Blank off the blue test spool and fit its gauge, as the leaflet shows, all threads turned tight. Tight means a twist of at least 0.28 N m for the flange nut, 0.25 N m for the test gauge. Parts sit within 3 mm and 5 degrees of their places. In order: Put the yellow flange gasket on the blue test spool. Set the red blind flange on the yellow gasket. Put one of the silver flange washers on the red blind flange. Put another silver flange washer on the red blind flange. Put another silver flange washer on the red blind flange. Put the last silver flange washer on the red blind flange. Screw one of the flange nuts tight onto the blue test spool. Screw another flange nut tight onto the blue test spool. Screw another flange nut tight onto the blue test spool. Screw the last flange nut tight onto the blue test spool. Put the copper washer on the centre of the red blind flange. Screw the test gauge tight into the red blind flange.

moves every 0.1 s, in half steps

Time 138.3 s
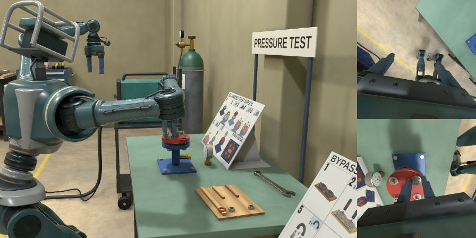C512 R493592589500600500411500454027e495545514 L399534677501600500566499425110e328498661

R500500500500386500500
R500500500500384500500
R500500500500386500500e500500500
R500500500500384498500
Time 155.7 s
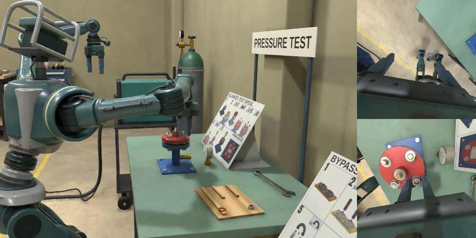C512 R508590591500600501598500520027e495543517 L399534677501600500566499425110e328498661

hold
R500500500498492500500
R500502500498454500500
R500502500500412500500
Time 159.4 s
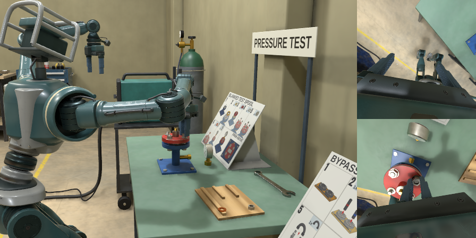C512 R508590591500600501566500425018e496548518 L399534677501600500566499425110e328498661

hold
hold
R500500500500524500500
R500500500500566500500
R500500500500598502500
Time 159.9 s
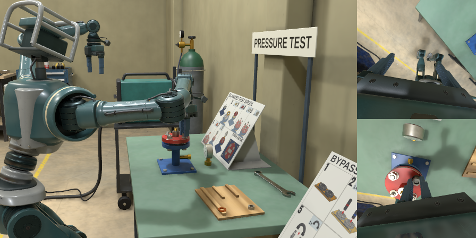C512 R508590591500600500549500413018e496548518 L399534677501600500566499425110e328498661

R500500500500610502500
R500500500500612502500
R500500500500612502500e498490496
R500500500500610502500
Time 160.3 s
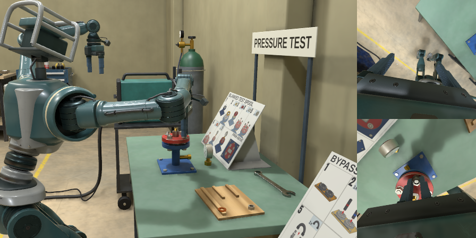C512 R508591591501600500471500404018e496548518 L399533677501600500566499425110e328498661

R500500500502610502500
R500500500502610502500
R500500500502610502500
R500500500500612502500
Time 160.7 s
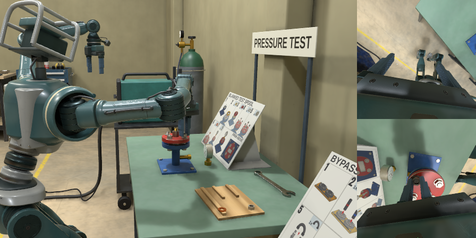C512 R508591591500600500411500454018e496547518 L399534677501600500566499425110e328498661

R500500500500612502500
R500500500500612500500e498490498
R500500500500610502500
R500500500500612502500
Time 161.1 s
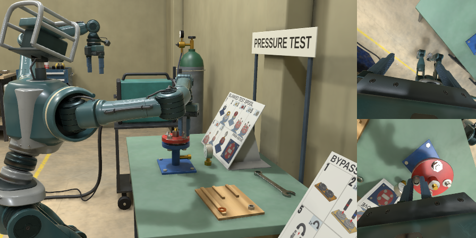C512 R507591591500600500406500533018e495546518 L399534677501600500566499425110e328498661

R500500500500612502500
R500500500500610502500
R500500500500610502500
R500500500502610502500
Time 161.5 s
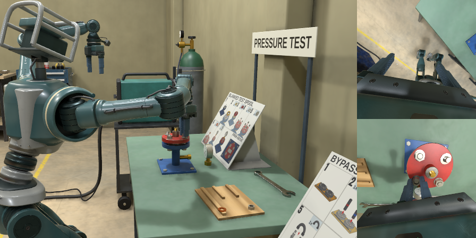C512 R507591591500600499458501591018e495546518 L399534677501600500566499425110e328498661

R500500500502612502500e498490496
R500500500500612502500
R500500500500612500500
R500500500500610502500
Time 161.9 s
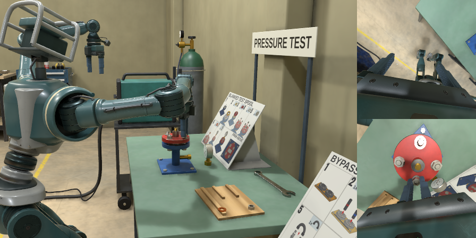C512 R507591591500600500537500593018e495544518 L399534677501600500566499425110e328498661

R500500500500612502500
R500500500500610500500
R500500500500610502500
R500500500500588502500
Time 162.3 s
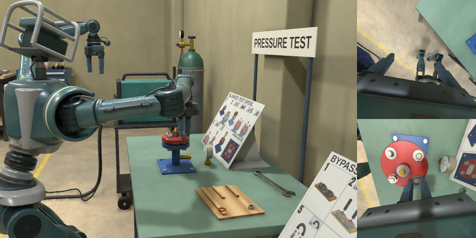C512 R507591591500600500592500538018e495544518 L399534677501600500566499425110e328498661

R500500500500546500500
hold
hold
R500500500500500500510
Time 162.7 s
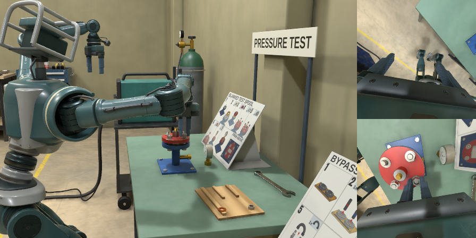C512 R508591591500600500598500519018e495544518 L399534677501600500566499425110e328498661

R500500500500500500509
hold
hold
R500500500500492500500e498494496
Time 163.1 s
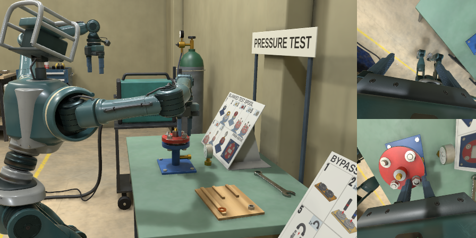C512 R508591591500600500598500519027e495544518 L399534677501600500566499425110e328498661

R500500500500454500500e500498500
R500500500500412500500
R500500500500390500500
R500500500500386498500
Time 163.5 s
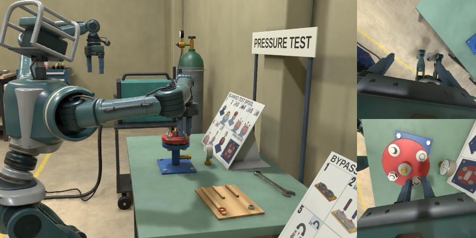C512 R507591591500600500576501566027e495544518 L399534677501600500566499425110e328498661

R500500500500384498500e500500500
R500500500500386498500
R500500500500386500500
R500500500500384500500
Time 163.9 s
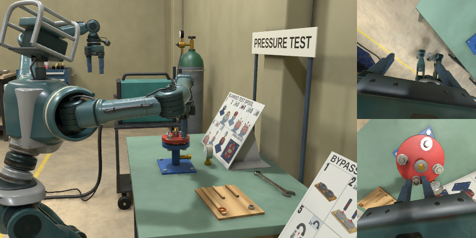C512 R507591591500600500501500600027e495545518 L399534677501600500566499425110e328498661

R500500500500386498500
R500500500500386498500
R500500500500386500500e500498502
R500500500500386500500
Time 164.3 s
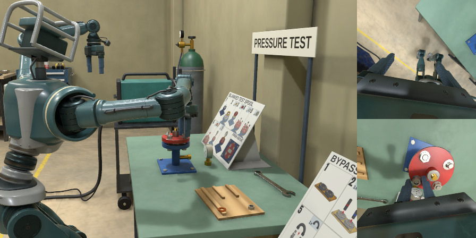C512 R508591591500600500427500568027e496546518 L399534677501600500566499425110e328498661

R500500500500386498500
R500500500500386498500
R500500500500386498500
R500500500500384500500
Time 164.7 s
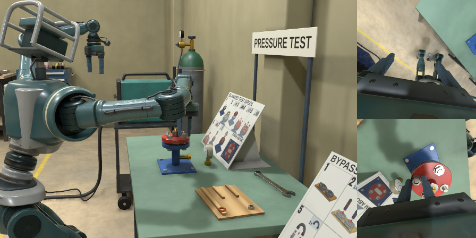C512 R507591591501600500400501492027e496547518 L399534677501600500566499425110e328498661

R500500500500384500500e500500500
R500500500500384500500
R500500500500386498500
R500500500500386498500
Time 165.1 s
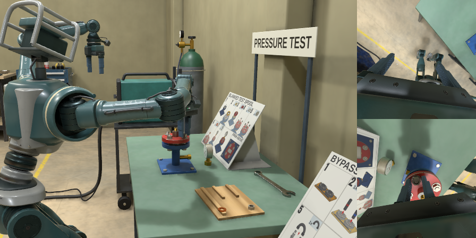C512 R507591591500600500439500421027e496547518 L399534677501600500566499425110e328498661

R500500500500384498500
R500500500500384500500
R500500500500384500500e500500500
R500500500500390498500
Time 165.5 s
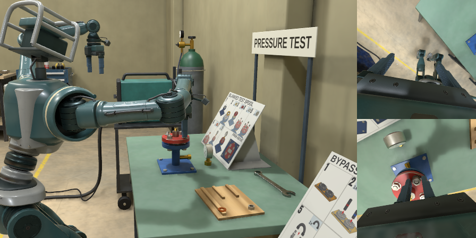C512 R507591591500600500517500402027e496548518 L399534677501600500566499425110e328498661

R500500500500412498500
R500500500500438500500
R500500500500464500500
R500500500500480500500
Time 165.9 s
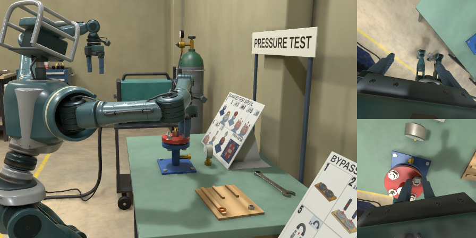C512 R507591591500600501562501422027e496549518 L399534677501600500566499425110e328498661

R500500500500490500500
hold
hold
R500500500500500500483
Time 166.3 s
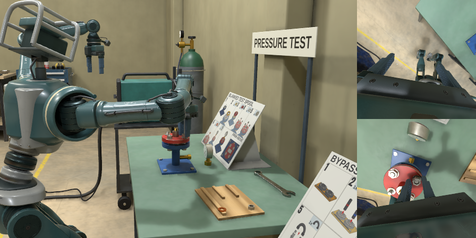C512 R507591591500600501566501425027e496549518 L399534677501600500566499425110e328498661

hold
hold
hold
R500500500500508500500
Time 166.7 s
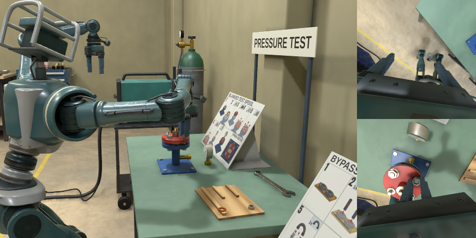C512 R508591591500600500566500425018e496549518 L399534677501600500566499425110e328498661

R500500500500546500500
R500500500500586500500e500494502
R500500500500606502500
R500500500500610502500
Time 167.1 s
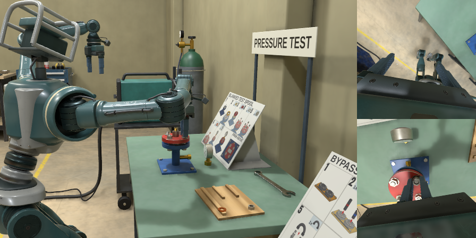C512 R508591591500600500520500402018e496548518 L399534677501600500566499425110e328498661

R500500500500610502500
R500500500500610502500e500494502
R500500500500610502500
R500500500502612502500
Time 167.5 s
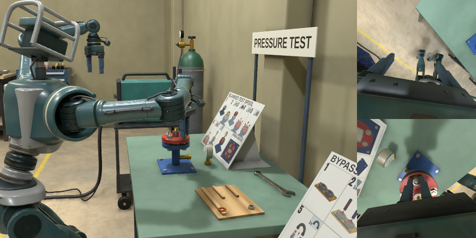C512 R508591591501600500444500417018e496548518 L399533677501600500566499425110e328498661

R500500500502612502500
R500500500500610502500e498490498
R500500500500610502500
R500500500500612502500
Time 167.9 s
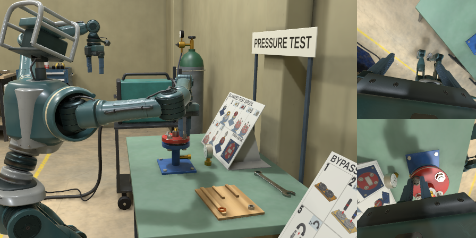C512 R508591591500600500401500483018e496546518 L399534677501600500566499425110e328498661

R500500500500612502500
R500500500500610502500
R500500500500610502500
R500500500502610502500
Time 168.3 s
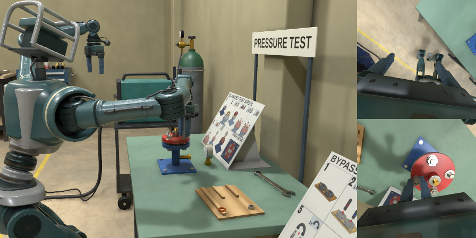C512 R508591591500600499420501560018e496546518 L399534677501600500566499425110e328498661

R500500500502610502500
R500500500500610502500e498488498
R500500500500610502500
R500500500502612502500
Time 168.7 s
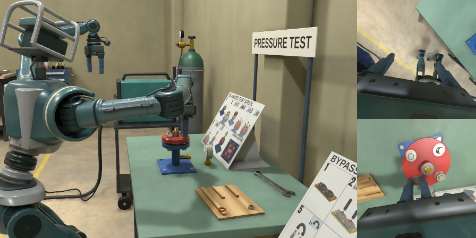C512 R508591591500600499488501599018e495544518 L399533677501600500566499425110e328498661

R500500500502610502500
R500500500500610502500
R500500500500612502500
R500500500502610502500
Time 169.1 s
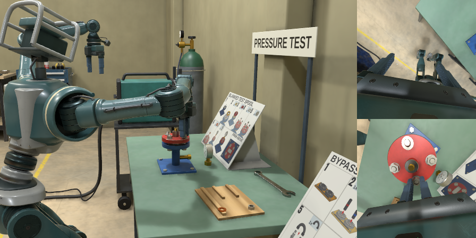C512 R508591591500600500563500578018e495544518 L399534677501600500566499425110e328498661

R500500500502612502500
R500500500500602502500e498492498
R500500500500566502500
R500500502500526500500
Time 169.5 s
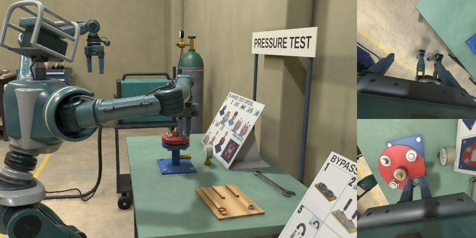C512 R508591591500600500598500521018e495543518 L399534677501600500566499425110e328498661

hold
hold
R500500500500498500510
R500500500500498500509
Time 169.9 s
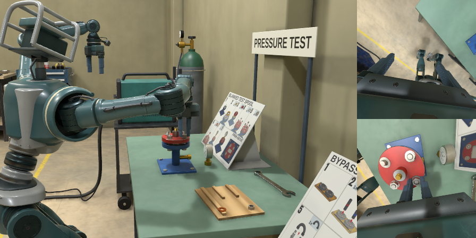C512 R508591591500600500598500519024e495543518 L399534677501600500566499425110e328498661

hold
hold
R500500500500494500500
R500500500500454500500
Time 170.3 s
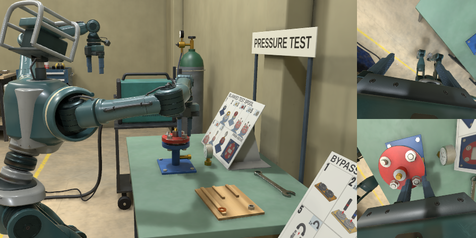C512 R508591591500600500597500525027e495543518 L399534677501600500566499425110e328498661

R500500500500412500500
R500500500500390500500
R500502500500386500500
R500500500500384498500e500500500
